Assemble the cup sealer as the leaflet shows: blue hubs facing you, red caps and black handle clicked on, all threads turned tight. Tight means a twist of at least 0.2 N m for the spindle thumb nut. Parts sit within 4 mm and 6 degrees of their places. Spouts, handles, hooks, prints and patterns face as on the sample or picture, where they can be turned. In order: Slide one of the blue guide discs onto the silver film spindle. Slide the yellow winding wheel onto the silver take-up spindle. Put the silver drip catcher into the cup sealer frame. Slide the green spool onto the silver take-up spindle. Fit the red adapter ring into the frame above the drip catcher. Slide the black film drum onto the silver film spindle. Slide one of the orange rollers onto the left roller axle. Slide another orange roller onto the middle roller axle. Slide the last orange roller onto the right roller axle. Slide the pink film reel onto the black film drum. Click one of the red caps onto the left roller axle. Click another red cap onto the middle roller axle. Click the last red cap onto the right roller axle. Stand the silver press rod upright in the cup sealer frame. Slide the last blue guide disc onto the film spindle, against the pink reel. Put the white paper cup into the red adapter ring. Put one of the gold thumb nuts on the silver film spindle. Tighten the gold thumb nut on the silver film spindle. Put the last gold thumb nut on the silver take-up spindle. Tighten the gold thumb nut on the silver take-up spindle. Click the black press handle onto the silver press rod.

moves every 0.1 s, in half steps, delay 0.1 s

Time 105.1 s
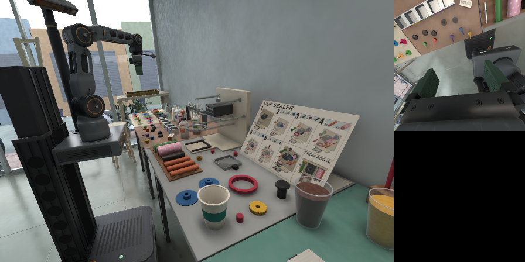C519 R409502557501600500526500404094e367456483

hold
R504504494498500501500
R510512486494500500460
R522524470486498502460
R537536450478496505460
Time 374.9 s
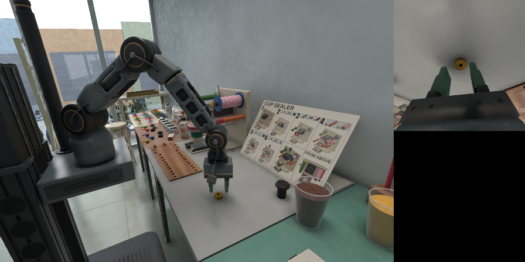C519 R513603389500600500400500509042e459488399

hold
hold
R498510500
R498522500
R498532500
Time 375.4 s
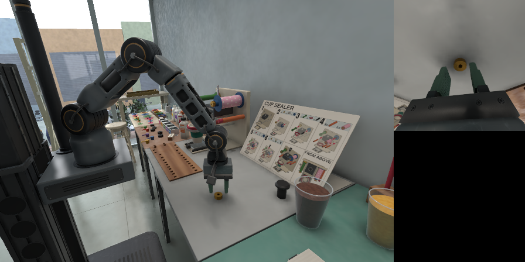C519 R513605389500600500400500509042e460489399

R500534502
R500530502
R500520500
hold
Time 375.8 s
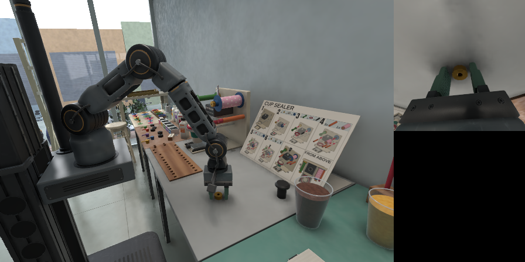C519 R513612389500600500400500509042e462493399

hold
R500500500500500500477
hold
hold
hold
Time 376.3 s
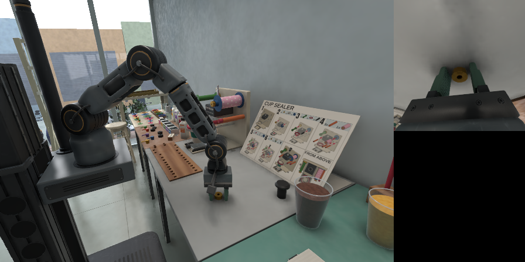C519 R513612389500600500400500509038e463493399

hold
hold
hold
hold
R500488500
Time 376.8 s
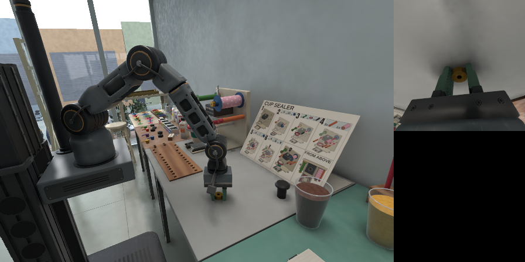C519 R513612389500600500400500509029e463493399

R500474502500498500500
R504462514499496496500
R510458529499494490500
R515460555495488480500
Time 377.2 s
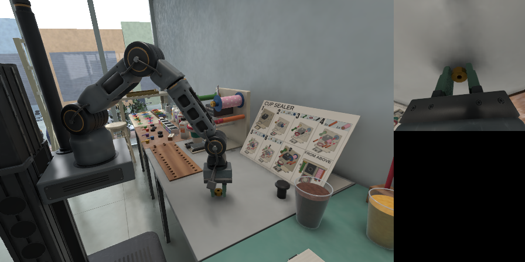C519 R513606391503600499400503507029e459488401

R518464578496482472500
R516466591498480470500
R512468591500480470500
R508470594502480469500
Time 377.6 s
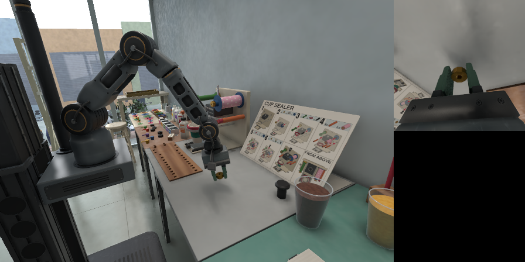C519 R517598409523597499403523493029e454480411

R502470596502480469500
R494468598504480469500
R489466598506478469500
R482464597508478471500
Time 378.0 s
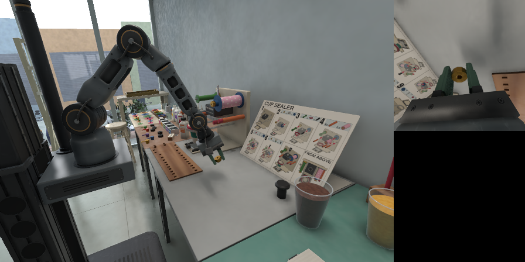C519 R517591430545589507413545480029e447474420

R477464600508478471500
R470462597508480471500
R466460593510480470500
R463456591510478470500
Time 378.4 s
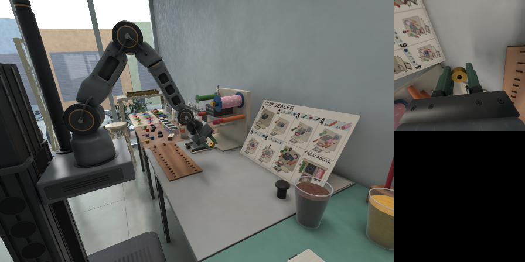C519 R511582452561576520430565470029e439470428

R461456592508478471500
R461454592506480469500
R466452593504482467500
R474452594500486466500
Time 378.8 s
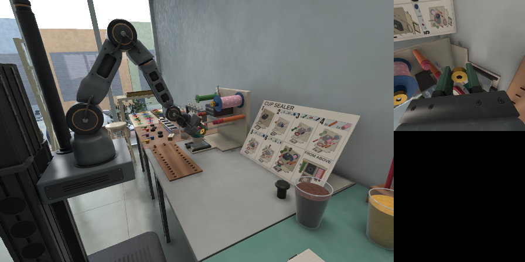C519 R502572472573559535452580465029e431467435

R480452595497490464500
R486452597495492464500
R488454596493494465500
R486454597491494465500
